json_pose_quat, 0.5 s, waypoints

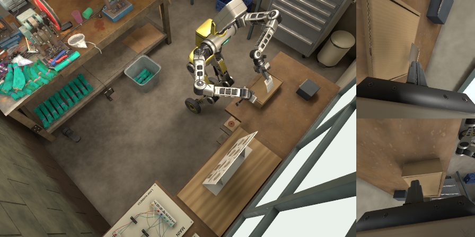R 523 -188 144, 17 52 -84, -98 7 -16, 0. L 508 0 184, 71 -1 -71, 71 -1 71, 0. Base. Camera 774 -1133 1697, -32 28 -91, 73 68 -5
{"right": {"position": [0.523, -0.188, 0.144], "rotation": [0.253, -0.671, 0.685, 0.131], "gripper": 0.000}, "left": {"position": [0.508, 0.000, 0.184], "rotation": [0.273, 0.657, 0.649, 0.269], "gripper": 0.000}, "base": [0.000, 0.000, 0.000]}

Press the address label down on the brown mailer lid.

{"right": {"position": [0.540, -0.129, 0.142], "rotation": [0.234, -0.672, 0.685, 0.158]}, "left": {"position": [0.502, 0.001, 0.155], "rotation": [0.273, 0.658, 0.649, 0.268]}}
